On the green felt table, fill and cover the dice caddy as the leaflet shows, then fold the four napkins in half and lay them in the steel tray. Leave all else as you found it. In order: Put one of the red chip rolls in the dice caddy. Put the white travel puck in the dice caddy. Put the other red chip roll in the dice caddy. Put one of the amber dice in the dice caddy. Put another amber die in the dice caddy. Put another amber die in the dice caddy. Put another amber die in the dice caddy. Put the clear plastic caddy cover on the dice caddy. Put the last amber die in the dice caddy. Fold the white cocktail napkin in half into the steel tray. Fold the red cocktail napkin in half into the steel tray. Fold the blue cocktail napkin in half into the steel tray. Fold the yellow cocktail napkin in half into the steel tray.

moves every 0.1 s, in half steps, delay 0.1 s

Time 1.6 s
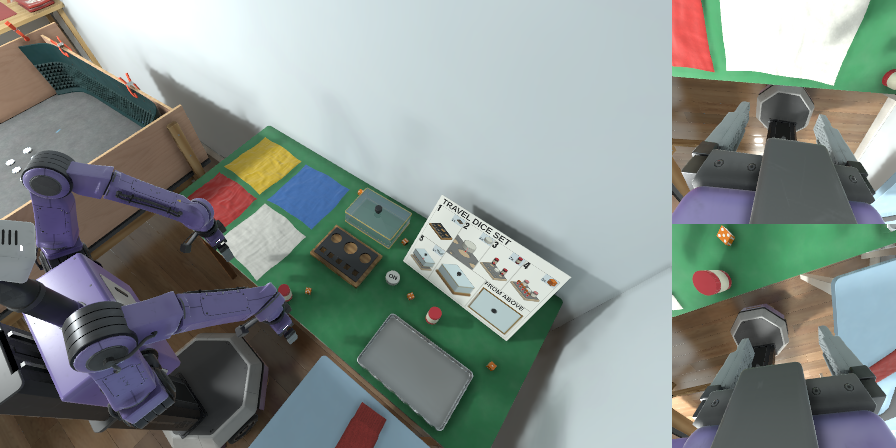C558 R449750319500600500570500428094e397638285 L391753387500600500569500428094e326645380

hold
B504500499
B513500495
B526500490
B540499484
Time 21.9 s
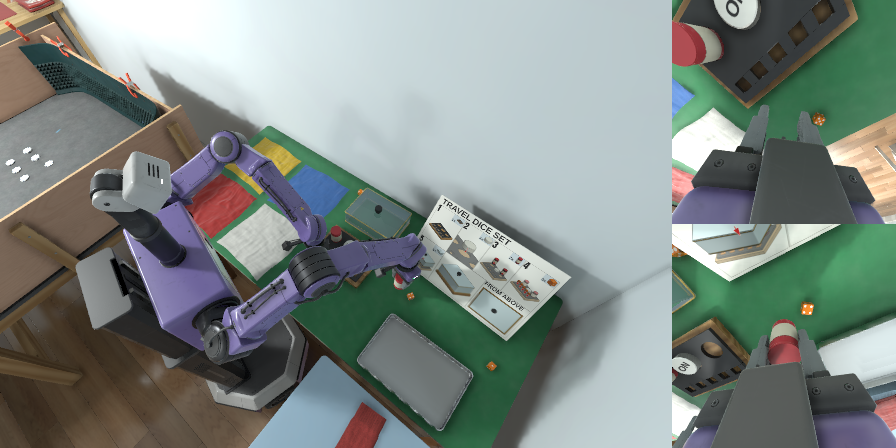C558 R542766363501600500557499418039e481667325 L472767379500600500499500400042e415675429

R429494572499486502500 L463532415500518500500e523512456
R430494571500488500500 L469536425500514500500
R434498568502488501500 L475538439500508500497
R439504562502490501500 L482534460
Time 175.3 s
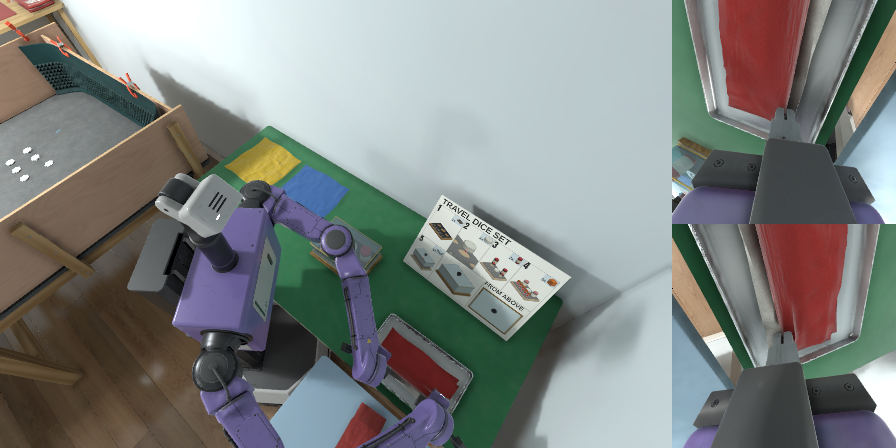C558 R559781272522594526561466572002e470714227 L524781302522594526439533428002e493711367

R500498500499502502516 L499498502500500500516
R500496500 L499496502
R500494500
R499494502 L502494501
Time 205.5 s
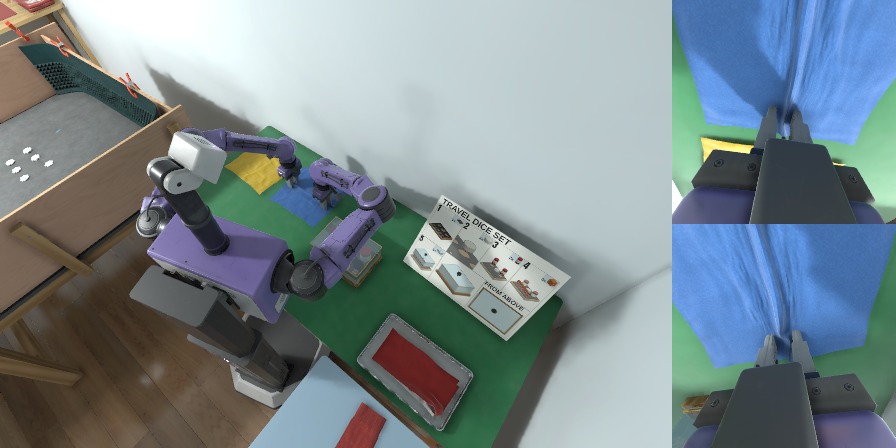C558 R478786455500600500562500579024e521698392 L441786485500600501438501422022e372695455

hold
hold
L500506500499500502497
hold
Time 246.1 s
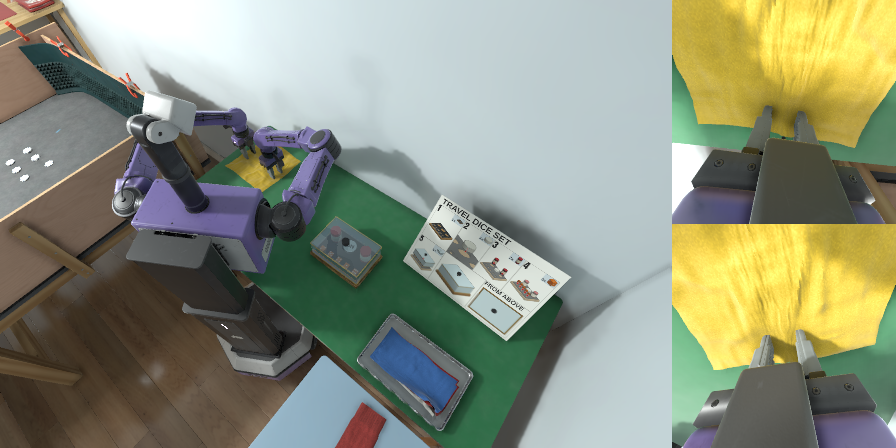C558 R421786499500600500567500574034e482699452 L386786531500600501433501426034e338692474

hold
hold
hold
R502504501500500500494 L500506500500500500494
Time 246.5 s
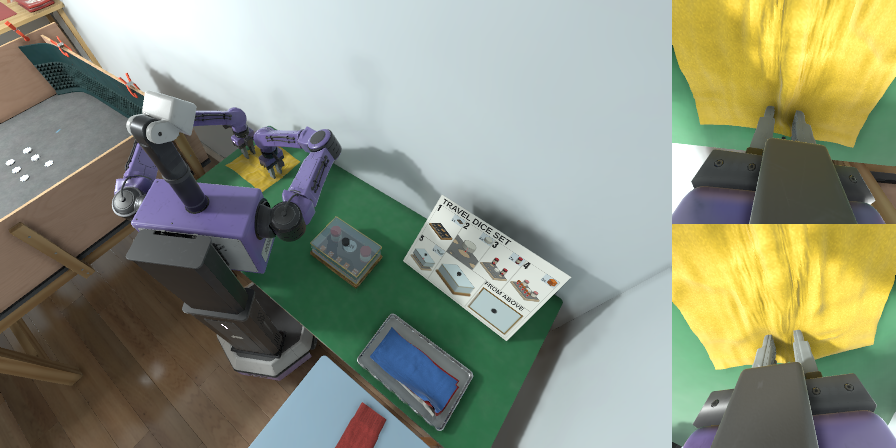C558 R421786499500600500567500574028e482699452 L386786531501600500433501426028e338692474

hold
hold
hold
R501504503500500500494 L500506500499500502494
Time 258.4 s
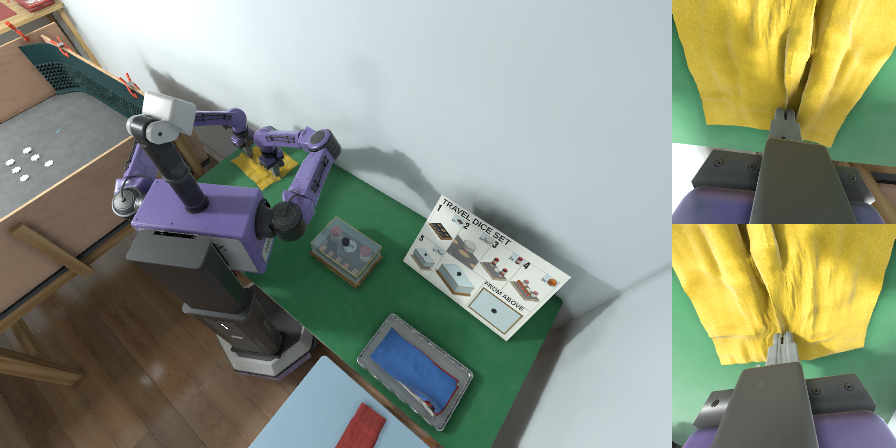C558 R421786499500600500567500574002e482699452 L387786530500600501433501426002e338692474

R502484501 L499486502
R500472500 L497474501
R501464498e508484493 L498464499
R499460497e508484493 L498460499
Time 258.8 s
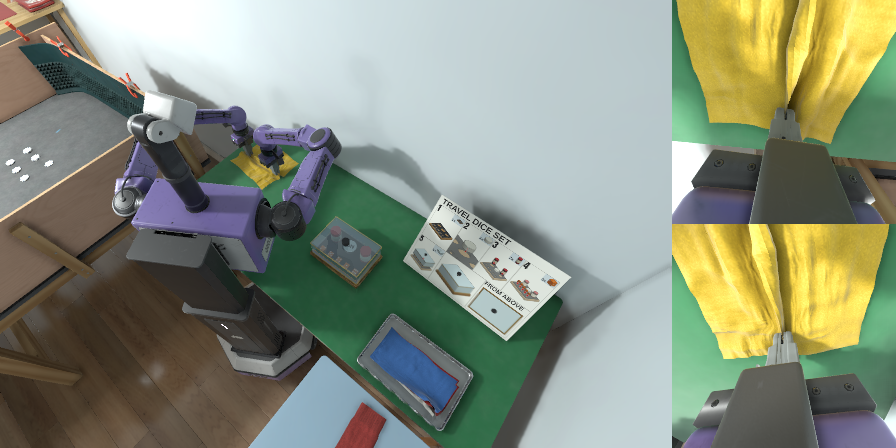C558 R421783500500600500567500574002e482698452 L387783531500600500433500426002e338691474

R501460498 L499458502
R500460500 L499460502
R500468500 L500466500
R500476500 L498476499
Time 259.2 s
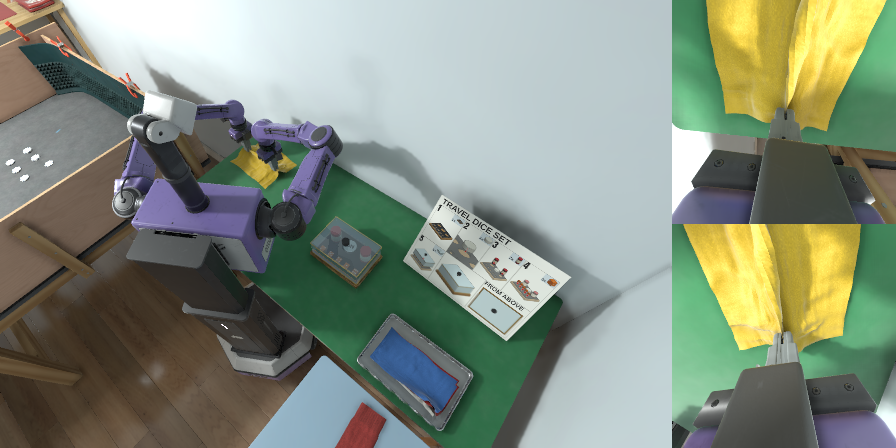C558 R421776499500600500567500574002e484694451 L387776531500600500433500426002e337687473

R501488498 L499486502
L499494502
hold
hold
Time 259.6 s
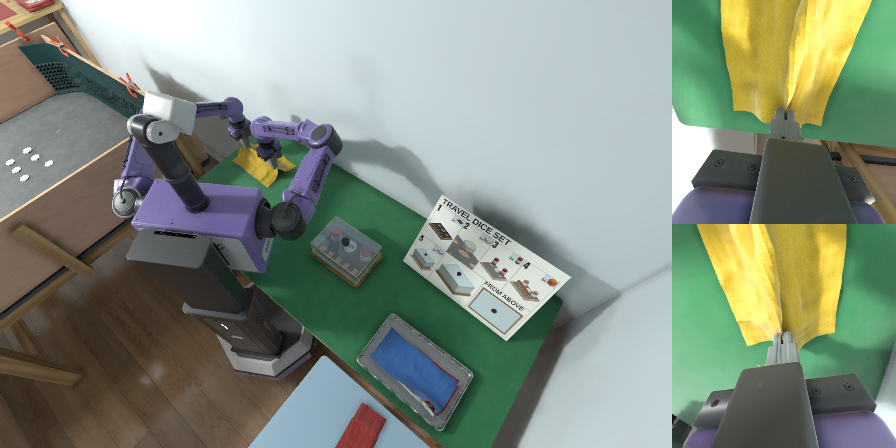C558 R421774499500600500567500574002e484692450 L387774531500600499433500426002e336685472

hold
R500490500 L498492499
R500480500 L498482499502500501500
R500464500502502501500 L500464500
R501452498e508480491 L500452500
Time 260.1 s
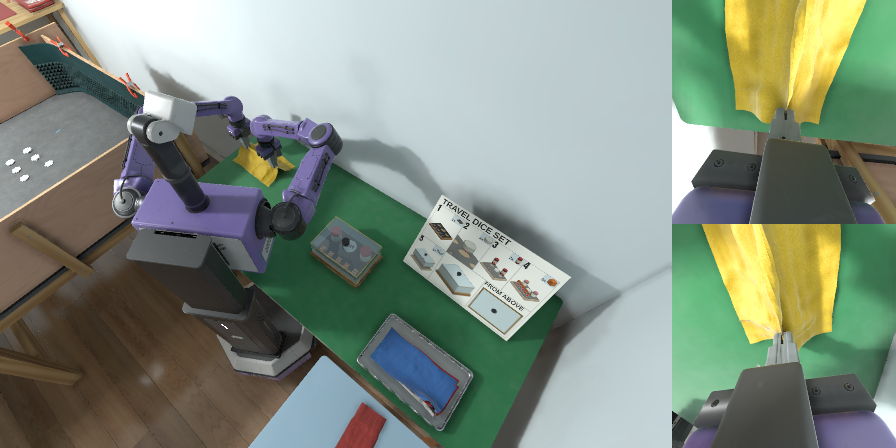C558 R421772500500600500567500574002e484692450 L386772531500600500433500426002e336684472

R501442498500500500500e506476490 L500440500
R501436498e503474490 L500436500
R501436498e501470489 L498434499
R502436497e502470488 L498436496
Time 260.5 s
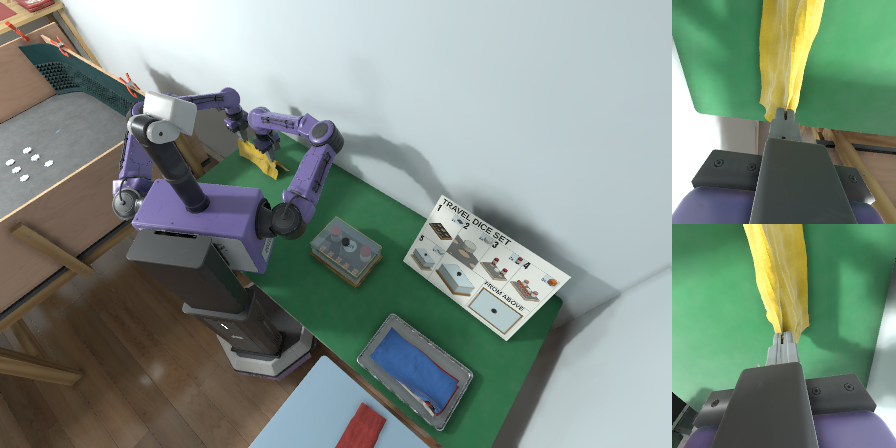C558 R421761499500600501567500574002e485687448 L387761531500600500433500426002e335680470

R505440491500494500500e508474486 L499440486500496500500
R509444484500490500500 L497444473500490500500
R515452474500484500500 L496452454500482500500
R520458465498478499500 L496458438499478502500
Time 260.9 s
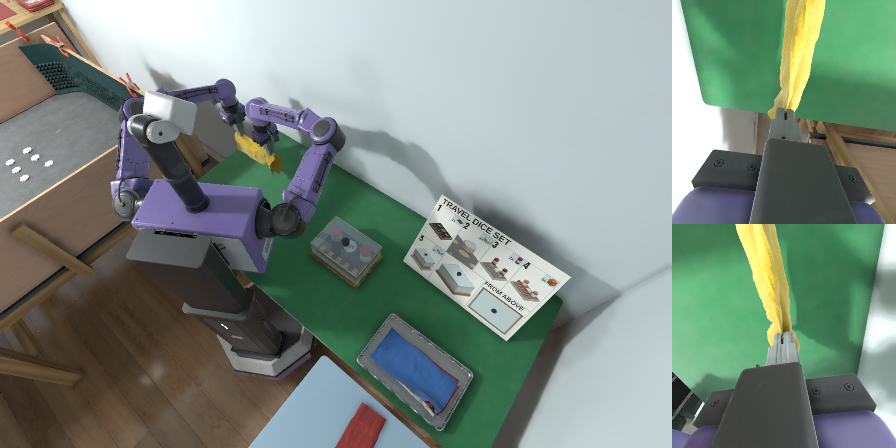C558 R422750498500600501564500576002e486682446 L386750527500600500435501424002e333674467

R523462460498474499500 L496462426499474502500
R524464458498472499500 L496464422499472502500
R524464458500472500500 L497464420499470502500
R522464457501472498500 L498464418499470502500e479448451
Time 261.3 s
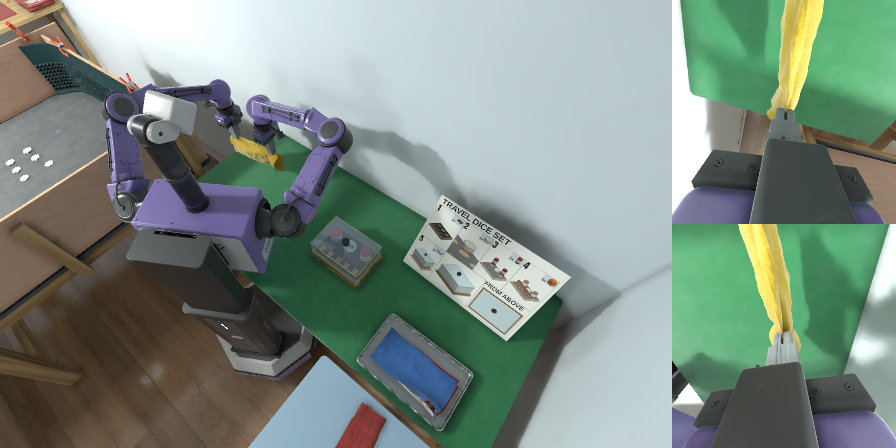C558 R426743491499600500551500586002e492679441 L386743514500600501448501414002e329663460

R521464459501472498500e531496474 L499464417499470502500e479452449
R519466458498470499500 L500466415499470502500
R518466460498470499500 L500466415499470502500
R520466461498472499500 L500466415499472502500
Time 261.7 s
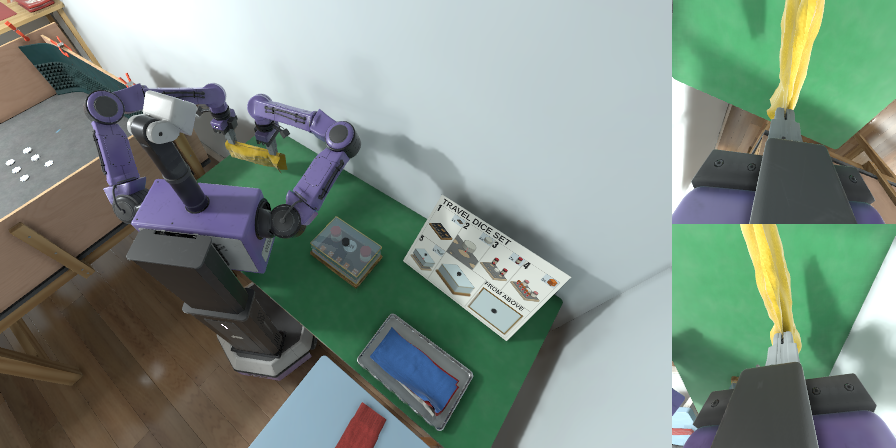C558 R429737483499600501535499594002e498678436 L386737500500600501465501406002e325654451

R517464462498472499500 L502464416499472502500
R516464461498472499500 L503466414497472501500
R514466464498472499500 L504468420497472501500e488470445
R513470466498476499500 L504472424497474501500e478484462
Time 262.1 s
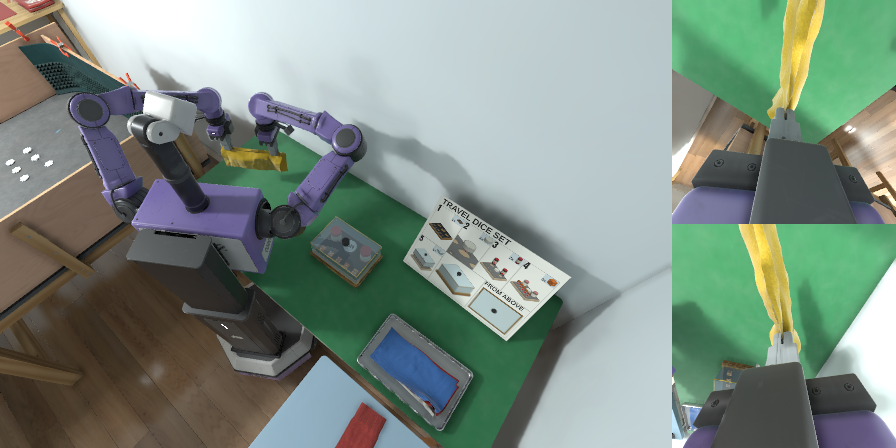C558 R432730476499600501517500598002e503676431 L387730484500600501482501402002e324646439

R510476474500480500500 L504476440499480502500e471496481
R508484482501486498500 L502484455499484502500e473502494
R503490490 L500492475e486504501
hold
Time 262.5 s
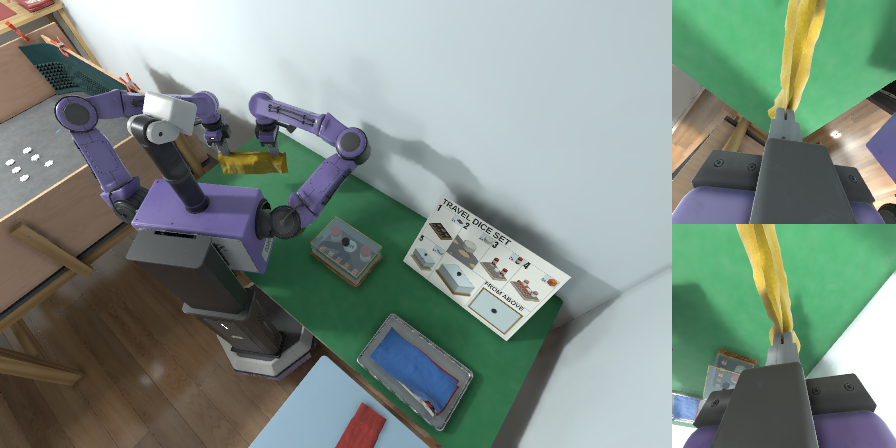C558 R434726471499600501506499600002e506676427 L388726474500600501494501400002e319644434

R500500500498500499500
hold
hold
R502500501
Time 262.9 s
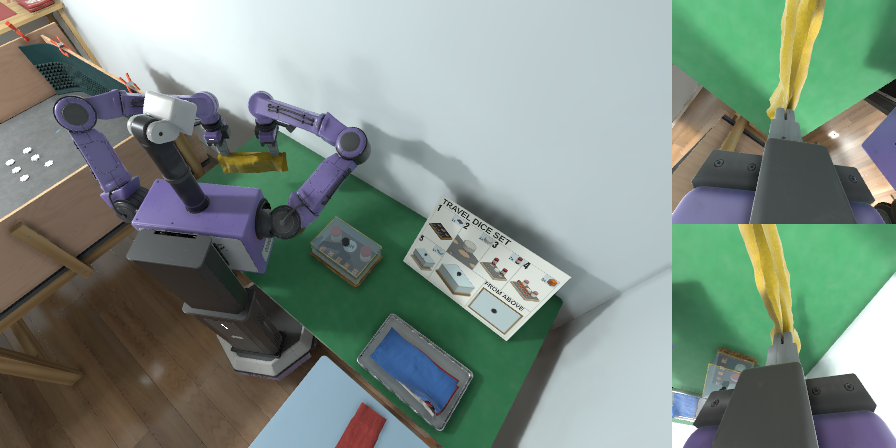C558 R434726471500600500505500600002e505675427 L388726474500600500495500400002e318644434

hold
hold
hold
hold
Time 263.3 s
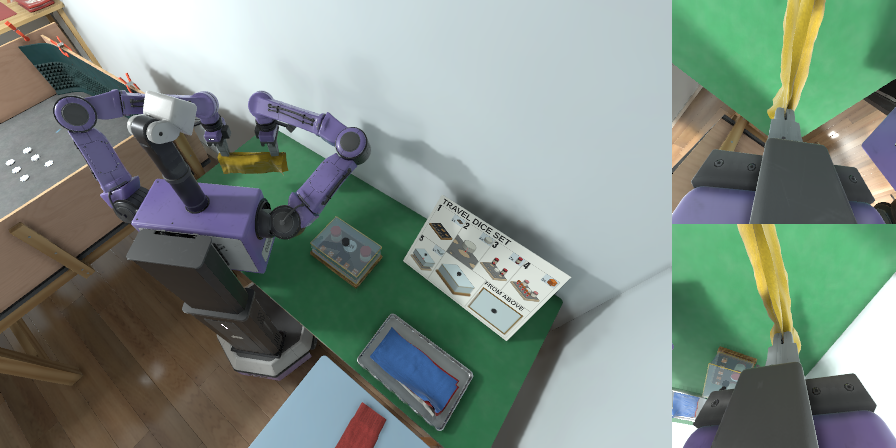C558 R434726471500600500505500600002e505675427 L388726473500600500495500400002e318644434

hold
hold
hold
hold
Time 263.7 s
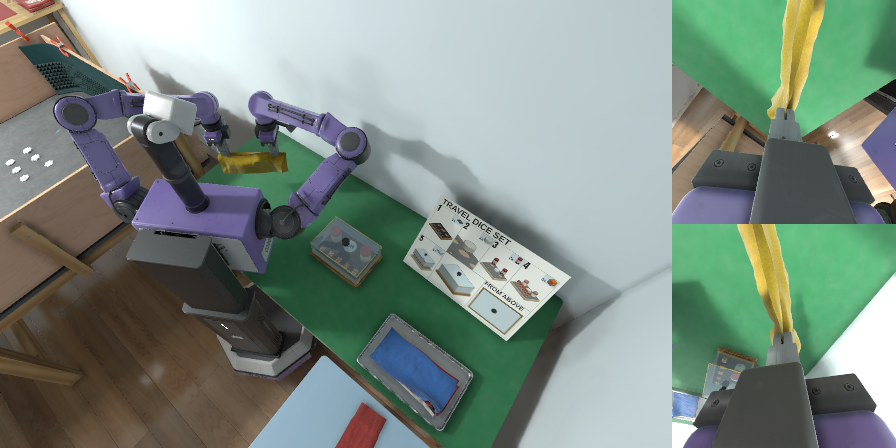C558 R434726471500600500505500600002e505675427 L388726473500600500495500400002e318645434

hold
hold
hold
B497500505
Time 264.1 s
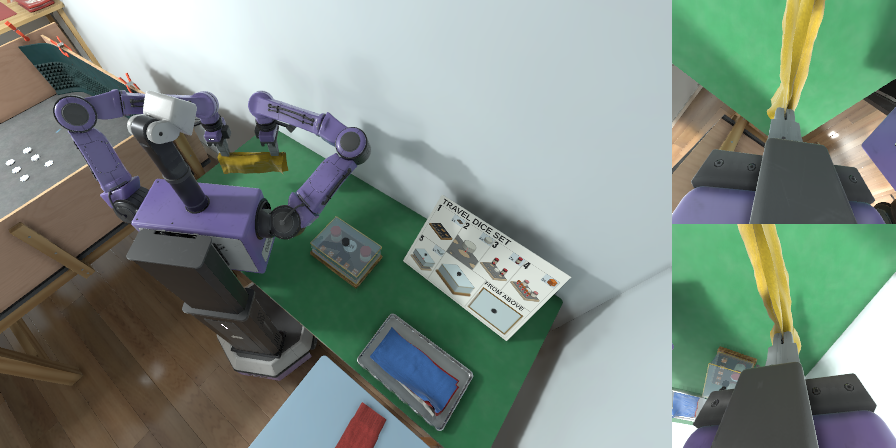C558 R434726471500600500505500600002e505675427 L388726474500600500495500400002e318645434

B490500516
B480499532
R496498495 B471499546
L492498493 B464498558
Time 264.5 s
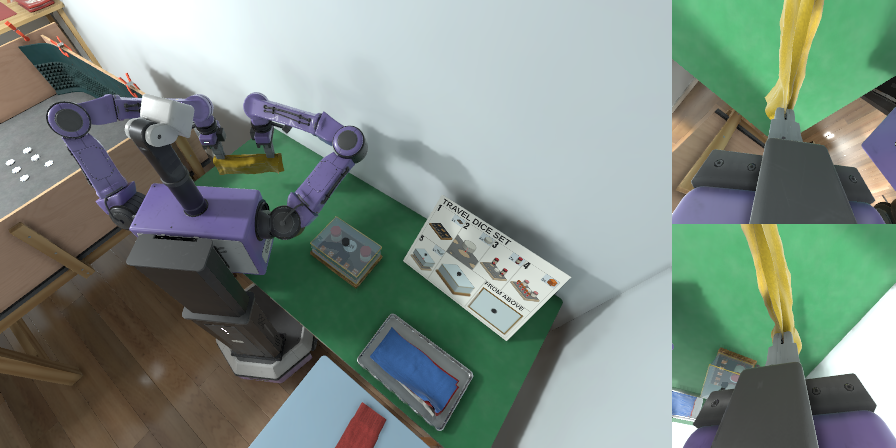C558 R428726469499600500499500600002e503675428 L382726469500600500501500400002e315645428

R496498495 B458497567
B454497574
B451497575
B452497575
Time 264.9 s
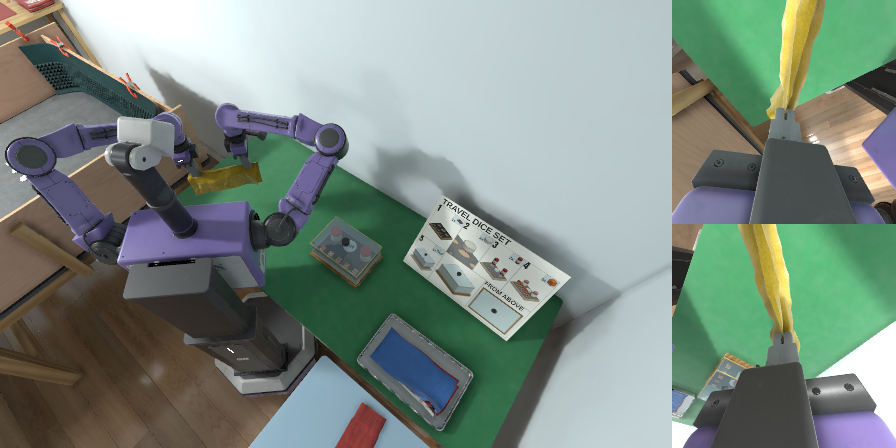C558 R408726456500600500480500598002e490675431 L362726446500600500520500402002e306645396

R501500498500498500500 B454497574
B458497567
R500502504500500500500 B463498557
B471498545
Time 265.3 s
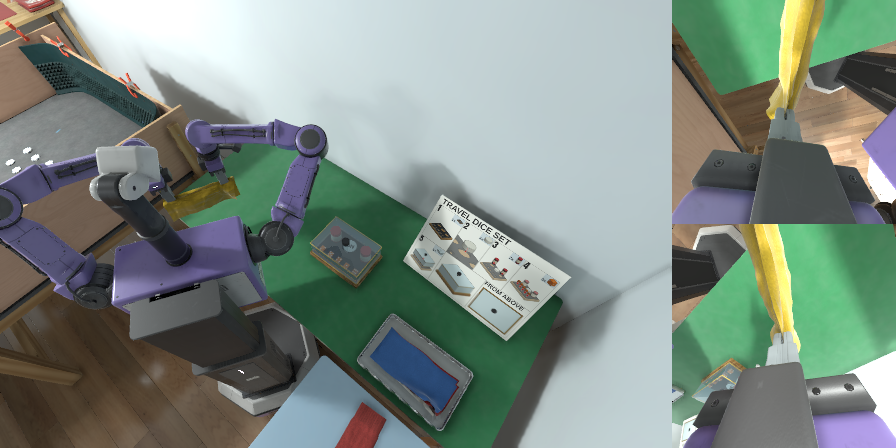C558 R390726438500600500459500591002e475675431 L348726420500600500540500408002e303645358

R504502505 B480499531
B490499516
R503502506 L501502505 B497499502
B501499495
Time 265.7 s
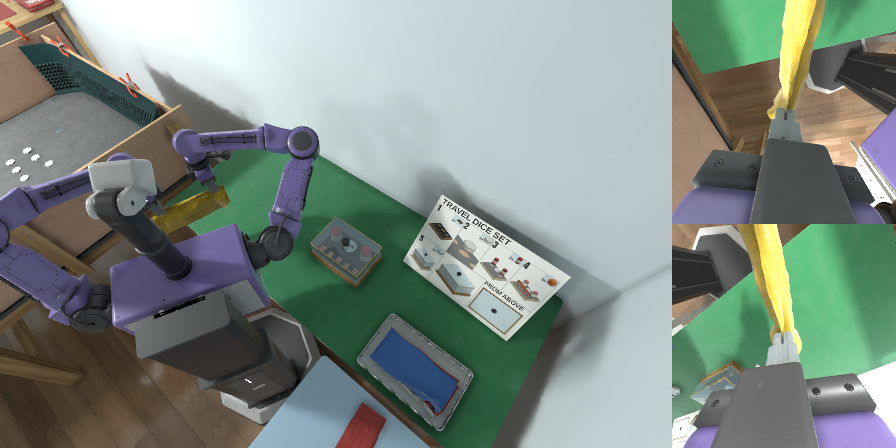C558 R385726431499600500453499588002e469675430 L344726409500600501547501412002e305645340

B501499489
B501499484
B502499478
B502499472
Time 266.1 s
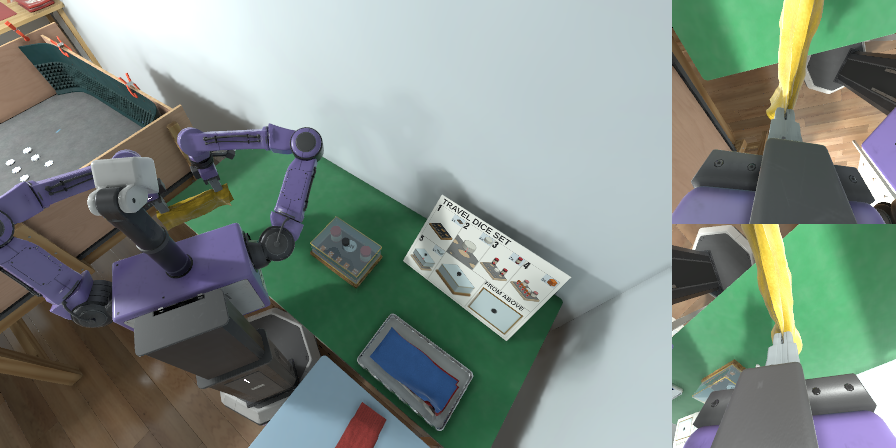C558 R389726432500600500456500590002e472675428 L347726411500600500544500410002e305645343

B503499467
B503499462
R502500501 L500500500 B503499457
B503499452
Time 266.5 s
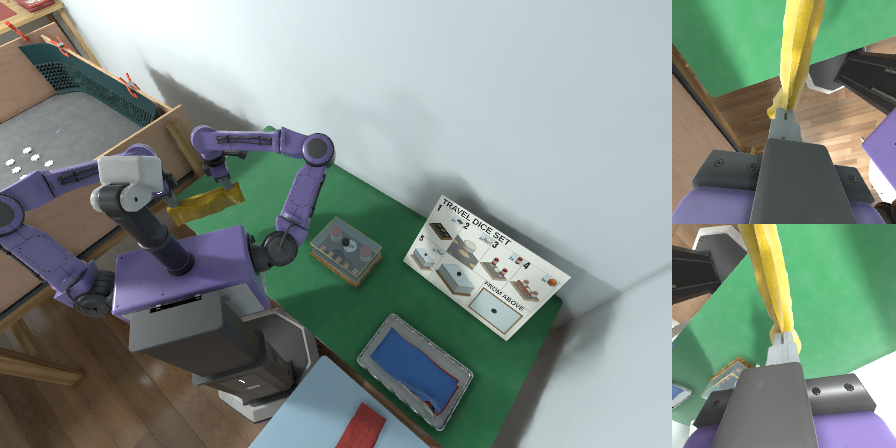C558 R399726434500600500465500594002e481675422 L355726418500600500535500406002e307645353

R503500499 B504499446
L502500501 B505499442
R502502501500502500500 L502500501 B505499438
B504499435
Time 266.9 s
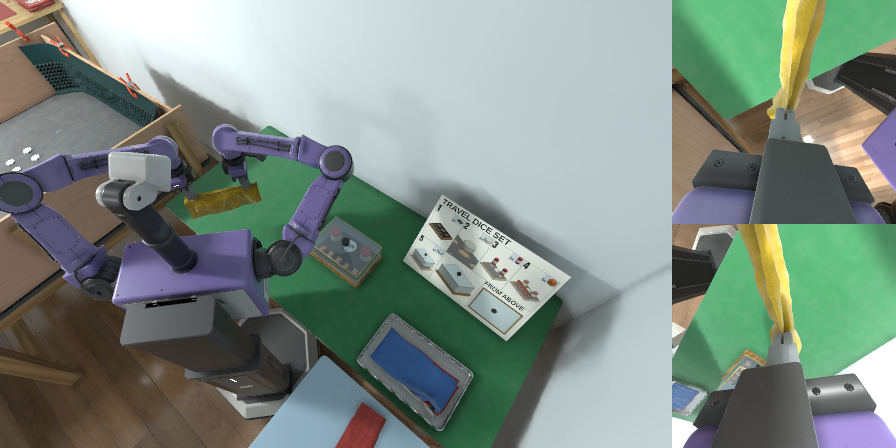C558 R415726434500600500480500598002e493675410 L369726425500600500519500402002e311645368

B504499431
R501498498 B505499427
B506499423
R503500502 B506499420
